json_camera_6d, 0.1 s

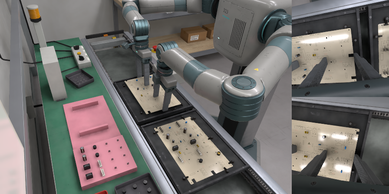R -15 -90 1163, 4 85 53, -40 -47 79, 82. L 65 19 1025, -6 71 70, 41 65 -64, 81. Base. Camera 662, 1 -79 -62
{"right": {"position": [-0.015, -0.090, 1.163], "rotation": [-0.914, 0.242, -0.326, -0.405, -0.468, 0.786], "gripper": 0.082}, "left": {"position": [0.065, 0.019, 1.025], "rotation": [0.912, -0.247, 0.328, 0.406, 0.655, -0.637], "gripper": 0.081}, "base": [0.000, 0.000, 0.000]}

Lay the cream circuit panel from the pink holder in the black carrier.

{"right": {"position": [-0.013, -0.083, 1.161], "rotation": [-0.913, 0.243, -0.328, -0.406, -0.450, 0.796], "gripper": 0.080}, "left": {"position": [0.062, 0.020, 1.030], "rotation": [0.913, -0.244, 0.327, 0.402, 0.670, -0.624], "gripper": 0.080}, "base": [0.000, 0.000, 0.000]}
